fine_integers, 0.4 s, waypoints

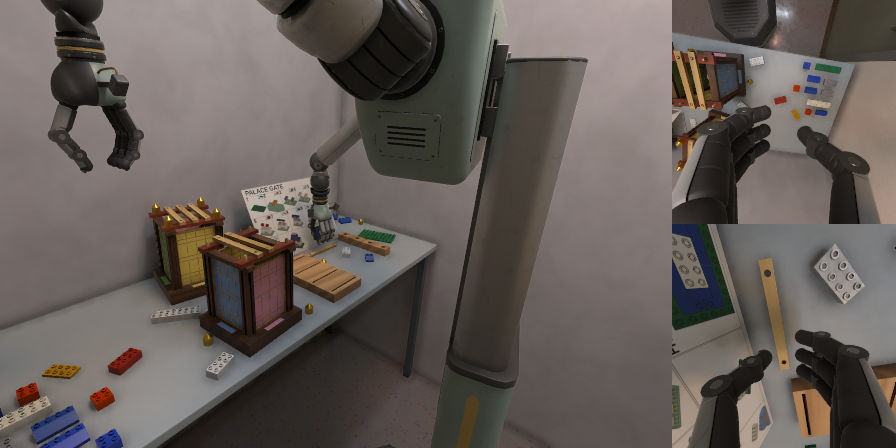R 536 -478 70, -2 0 -100, -95 30 2, 26, tips 0 -23 145, 23 22 146, 0 21 146, -23 21 146. L 500 316 493, 1 -1 -100, 13 99 0, 31, tips 0 25 145, 23 -23 147, 0 -23 147, -23 -24 147. Base. Camera -96 644 604, 42 -84 -34, -89 -46 4
53603,-47763,7001,18500,-25226,-238,2610,0,-2304,14525,2303,2153,14635,0,2076,14610,-2303,2117,14615,50032,31609,49250,2035,31272,-74,3051,0,2485,14482,2303,-2345,14660,0,-2336,14674,-2303,-2364,14692,0,0,0

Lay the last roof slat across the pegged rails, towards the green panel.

53886,-50109,4089,19331,-24656,-169,2590,0,-2319,14521,2303,2082,14631,0,2035,14604,-2303,2127,14609,50019,31653,49230,2036,31276,-80,3028,0,2563,14475,2303,-2286,14653,0,-2278,14667,-2303,-2375,14686,-6,-11,-1
